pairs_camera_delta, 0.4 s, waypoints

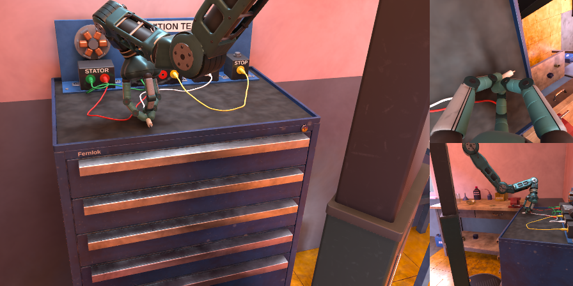R -165 -70 1042, 16 98 12, -49 18 -85, 3, tips 0 -7 151, -9 -5 133, -10 6 151. Base. Camera 1418, 5 -88 -47

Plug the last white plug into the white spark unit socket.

position x=+12 y=-32 z=-7 rotation rx=+15.1 ry=+2.6 rz=+22.9 grip=-3 thumb thumb_x=-1 thumb_y=+8 thumb_z=-4 index index_x=+0 index_y=+0 index_z=+1 middle middle_x=+6 middle_y=-1 middle_z=-3 | base forward=+0 left=+0 turn_left=+0.0
